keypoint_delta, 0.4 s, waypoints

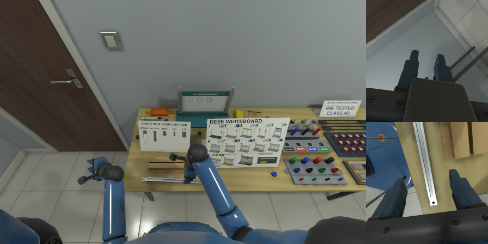R 19 755 275, -16 99 1, 5 0 100, 68. L -455 737 314, -78 48 40, 2 66 -75, 28. Base. Head 0 52. Camera 868, 0 78 62, 100 0 0

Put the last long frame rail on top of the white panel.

R408547502530503530526503468 L500500500 B500500500 E500500
